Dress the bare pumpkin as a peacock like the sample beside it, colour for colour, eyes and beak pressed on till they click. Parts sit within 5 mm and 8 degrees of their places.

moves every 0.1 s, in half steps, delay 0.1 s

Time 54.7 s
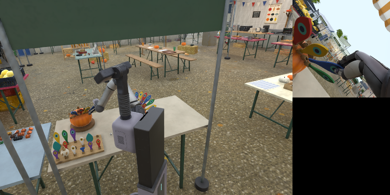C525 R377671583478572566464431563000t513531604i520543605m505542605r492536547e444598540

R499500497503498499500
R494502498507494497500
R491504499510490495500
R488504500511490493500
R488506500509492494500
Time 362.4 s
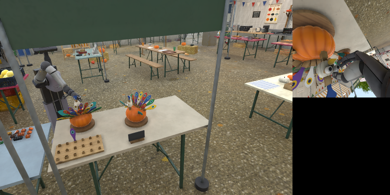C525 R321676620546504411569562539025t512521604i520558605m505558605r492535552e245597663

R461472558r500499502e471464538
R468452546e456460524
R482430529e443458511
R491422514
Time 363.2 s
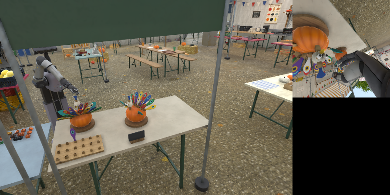C525 R314659632546504412569562539025t512520604i520558605m505558605r492534555e231585673

hold
hold
hold
hold
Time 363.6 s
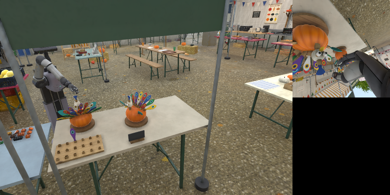C525 R314658631546504411569561539025t512520604i520558605m505558605r492534555e231584673

hold
hold
hold
hold
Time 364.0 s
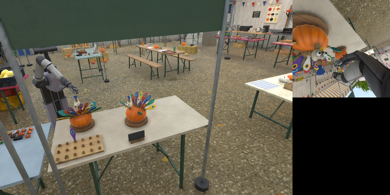C525 R314658631546504411569561539025t512520604i520558605m505558605r492534555e231584673

hold
hold
hold
hold
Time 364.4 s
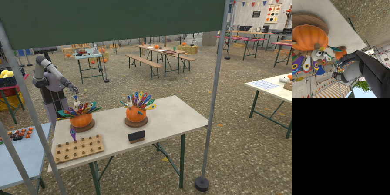C525 R314658631546504411569561539025t512520604i520558605m505558605r492534555e231584673

done
